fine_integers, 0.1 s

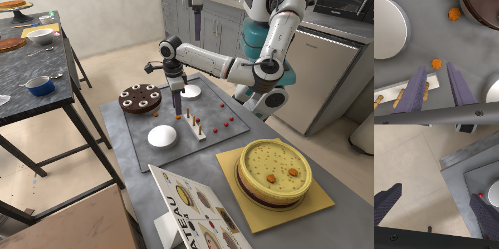R 372 -15 218, 0 0 -100, 0 100 0, 128. L 444 416 59, 1 -1 -100, 35 -94 1, 38. Base. Camera 332 985 545, 9 -70 -71, -100 -8 -5
37245,-1532,21794,-3,-31413,1,12800,44354,41558,5904,30861,5496,73,3848,0,0,0

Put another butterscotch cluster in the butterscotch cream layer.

37248,-1533,21794,-4,-31413,4,12800,44355,41558,4004,30884,5361,72,3848,-14,-4,2
